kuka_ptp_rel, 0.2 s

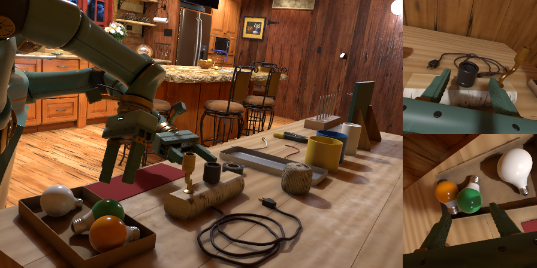R joints 14 138 10 123 158 -116 52, 391 -416 96, -29 -43 -86, -38 87 -31, 67. L joints 127 -14 -115 70 149 12 142, 602 -310 83, 34 -92 -20, -94 -35 0, 66. Torso joints 119. Camera 267 -1060 345, 39 89 -23, 92 -38 11

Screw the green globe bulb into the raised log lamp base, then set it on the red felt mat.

R: PTP_REL {A1 -0.59, A2 -0.07, A3 0.10, A4 0.13, A5 -0.35, A6 -0.02, A7 -0.22}
L: PTP_REL {A1 -0.28, A2 -0.24, A3 0.11, A4 -0.54, A5 -0.06, A6 -0.29, A7 0.02}
